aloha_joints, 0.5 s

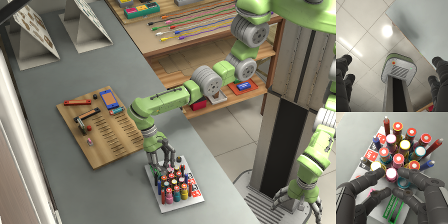R joints 18 9 68 20 78 -128 39, 577 -223 89, 6 53 -85, 99 -10 0, 20, tips 19 -19 147, 18 17 147, -18 7 144, -18 -9 144. L joints 11 -16 94 38 112 157 -151, 491 274 160, 0 0 -100, 31 -95 0, 126, tips 18 74 147, 18 -74 147, -18 -74 147, -18 74 147. Torso joints 796. Base. Camera 1392 463 1415, -55 -46 -70, -63 78 -1
[0.186, -0.278, 1.639, 0.669, 1.952, 2.748, -2.634, 1.00, 0.018, 0.074, 0.147, 0.018, -0.074, 0.147, -0.018, -0.074, 0.147, -0.018, 0.074, 0.147, 0.316, 0.155, 1.188, 0.350, 1.354, -2.230, 0.678, 0.16, 0.019, -0.019, 0.147, 0.018, 0.017, 0.147, -0.018, 0.007, 0.144, -0.018, -0.009, 0.144, 0.796, 0.000, 0.000, 0.000]

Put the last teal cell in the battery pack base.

[0.187, -0.279, 1.639, 0.669, 1.952, 2.748, -2.635, 1.00, 0.018, 0.074, 0.147, 0.018, -0.074, 0.147, -0.018, -0.074, 0.147, -0.018, 0.074, 0.147, 0.317, 0.155, 1.222, 0.337, 1.369, -2.260, 0.696, 0.22, 0.019, -0.023, 0.147, 0.018, 0.021, 0.147, -0.018, 0.020, 0.146, -0.018, -0.020, 0.146, 0.796, 0.000, 0.000, 0.000]
